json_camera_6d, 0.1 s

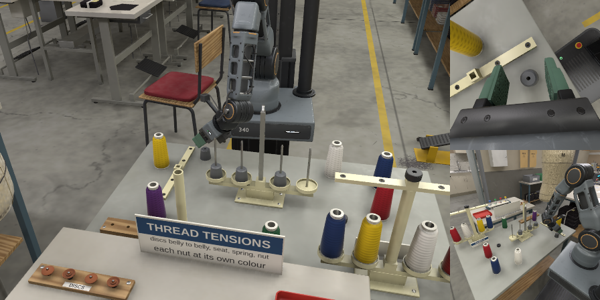R -68 -41 1395, -56 39 73, 58 -44 69, 54. Camera 1566, -2 -85 -53
{"arm": {"position": [-0.068, -0.041, 1.395], "rotation": [-0.591, -0.807, -0.022, 0.578, -0.442, 0.686], "gripper": 0.054}}

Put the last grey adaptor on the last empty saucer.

{"arm": {"position": [-0.069, -0.036, 1.399], "rotation": [-0.583, -0.812, -0.019, 0.583, -0.435, 0.687], "gripper": 0.054}}
